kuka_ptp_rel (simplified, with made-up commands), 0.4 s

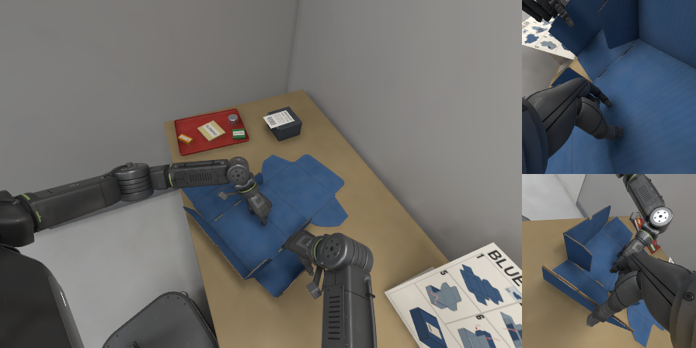R joints 88 44 -93 79 116 -69 -62, 549 -178 951, 0 -11 -99, -2 99 -11, 58, tips 13 -10 103, 13 84 105, 5 37 63, -8 34 56, -18 33 50. L joints 59 14 -59 58 81 -68 -55, 585 11 835, 1 1 -100, -9 100 1, 26, tips 10 -10 105, 13 -61 104, 5 -37 53, -8 -36 48, -18 -35 43. Torso joints 708. Base. Camera 351 -241 1571, 40 42 -81, 75 -66 2

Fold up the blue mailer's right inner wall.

R: PTP_REL {A1 2.06, A2 0.24, A3 1.11, A4 -0.05, A5 1.11, A6 -2.56, A7 0.93}
R: GRIP(55.6)
R: SET_thumb({thumb_x -0.1, thumb_y 2.8, thumb_z 0.3})
L: PTP_REL {A1 0.23, A2 0.27, A3 0.03, A4 0.83, A5 -0.04, A6 -0.33, A7 0.71}
L: GRIP(45.2)
L: SET_thumb({thumb_x -0.1, thumb_y 3.2, thumb_z 0.0})
L: SET_index({index_x -0.1, index_y -1.2, index_z -0.9})
L: SET_middle({middle_x 0.0, middle_y 1.1, middle_z 3.7})
L: SET_ring({ring_x 0.5, ring_y 1.4, ring_z 5.1})
L: SET_little({little_x -0.5, little_y 1.0, little_z 3.0})
SET_torso({t1 1.6})
